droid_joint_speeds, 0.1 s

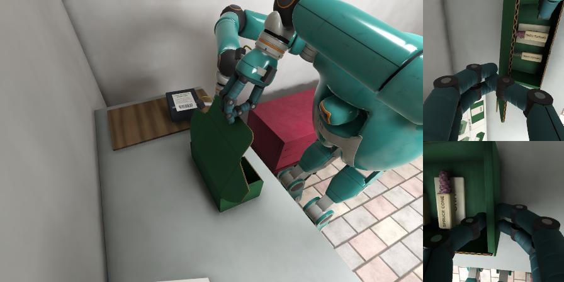R joints 118 64 -84 107 -89 70 -21, 544 -111 63, 24 14 -96, 3 -99 -14, 8, tips 0 -14 145, 12 11 147, -12 11 147. L joints 131 44 -68 92 -97 97 -104, 561 8 241, 47 0 -88, -88 1 -47, 0, tips 0 -1 141, 12 -3 145, -12 -4 145. Torso joints 395. Base. Camera 755 340 530, -29 -66 -70, -92 40 0

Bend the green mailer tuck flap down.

[-0.01, -0.01, 0.00, -0.02, 0.00, 0.00, -0.02, 1.00, 0.000, 0.098, -0.072, 0.000, -0.073, -0.051, 0.000, -0.084, -0.049, -0.16, 0.05, -0.05, 0.32, -0.09, -0.08, 0.23, 1.00, 0.000, 0.000, 0.000, 0.000, 0.000, 0.000, 0.000, 0.014, -0.007, 0.000, 0.000, 0.000, 0.00]
